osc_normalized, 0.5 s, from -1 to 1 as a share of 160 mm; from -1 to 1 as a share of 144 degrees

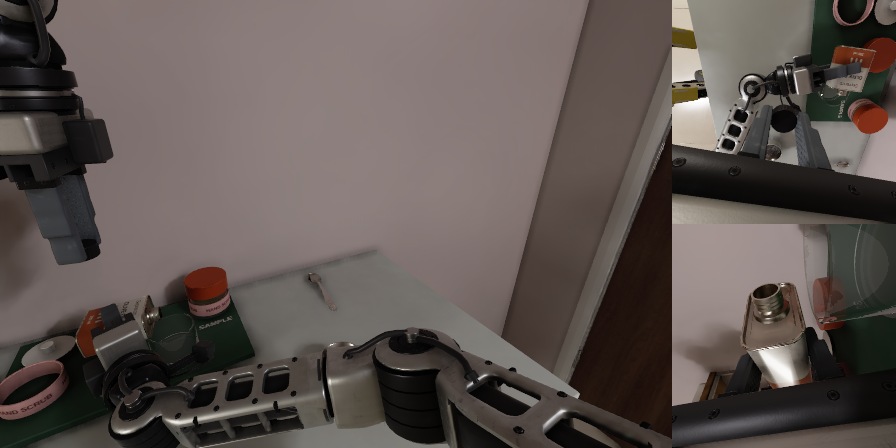R 588 195 98, 90 45 -2, 1 -7 -100, 44. L 459 141 293, 0 0 -100, 100 2 0, 26. Base. Camera 129 -26 426, 89 -26 -38, -28 -96 0

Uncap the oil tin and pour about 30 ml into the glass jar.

[0.001, -0.001, 0.014, 0.026, 0.002, 0.000, 0.39, 0.000, 0.000, 0.000, 0.000, 0.000, 0.000, 1.00, 0.000, 0.000, 0.000]
